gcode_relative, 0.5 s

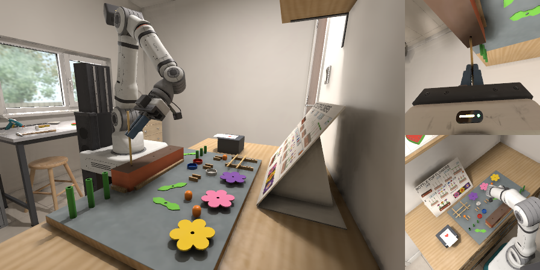R 351 -270 169, -25 -66 -71, 93 -36 0, 4. Camera 748 -665 281, -39 90 -21, 91 40 2

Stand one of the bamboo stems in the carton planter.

G91 G1 X0.6 Y-0.3 Z-29.7 A0.0 B0.0 C0.0 S0.2
